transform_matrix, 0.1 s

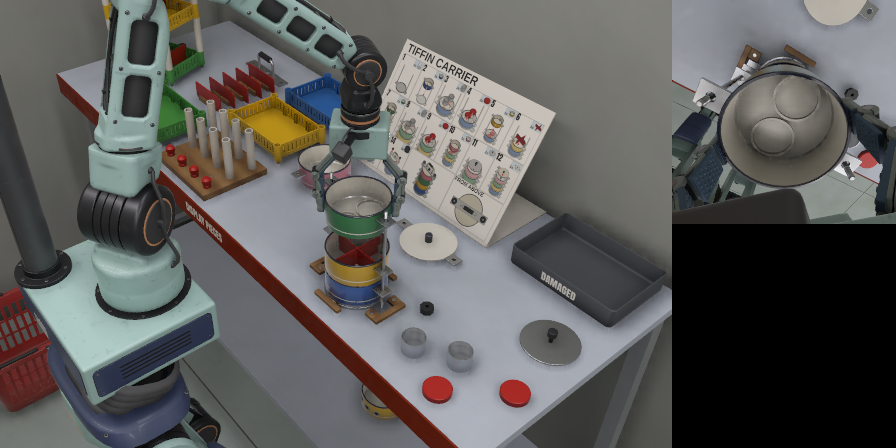R 417 -68 197, 1 1 -100, 70 -71 0, 119. Base. Camera -271 -872 1011, 48 61 -63, 78 -62 0
matrix: 0.709 0.705 0.006 0.417 0.705 -0.709 0.007 -0.068 0.010 -0.001 -1.000 0.197; gripper: 0.119
base: 0.000 0.000 0.000

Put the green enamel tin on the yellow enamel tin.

matrix: 0.710 0.705 0.007 0.415 0.705 -0.710 0.006 -0.069 0.010 0.000 -1.000 0.167; gripper: 0.110
